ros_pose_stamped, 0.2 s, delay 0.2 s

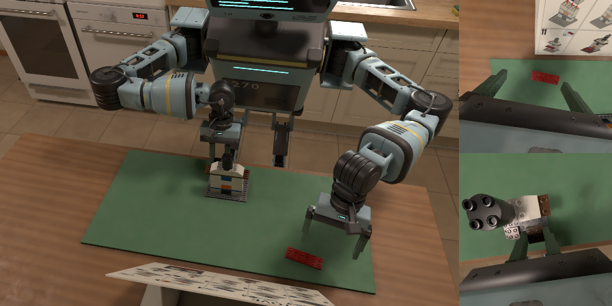R 409 -86 92, 26 1 -97, 4 -100 0, 31. L 654 225 129, 25 -6 -97, -20 -98 0, 110. Base. Camera 1080 52 843, -68 -11 -72, -17 99 1
right_pose: {position: {x: 0.4086, y: -0.0860, z: 0.0921}, orientation: {x: -0.991, y: -0.018, z: -0.129, w: 0.003}}
right_gripper: {position: 0.0305}
left_pose: {position: {x: 0.6541, y: 0.2249, z: 0.1288}, orientation: {x: 0.986, y: -0.102, z: 0.131, w: 0.015}}
left_gripper: {position: 0.1100}
base: {forward: 0.0000, left: 0.0000, turn_left: 0.000}

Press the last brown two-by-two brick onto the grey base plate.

right_pose: {position: {x: 0.4077, y: -0.0861, z: 0.0494}, orientation: {x: -0.992, y: -0.005, z: -0.129, w: 0.001}}
right_gripper: {position: 0.0164}
left_pose: {position: {x: 0.6541, y: 0.2249, z: 0.1285}, orientation: {x: 0.986, y: -0.102, z: 0.131, w: 0.015}}
base: {forward: -0.0001, left: -0.0001, turn_left: 0.000}
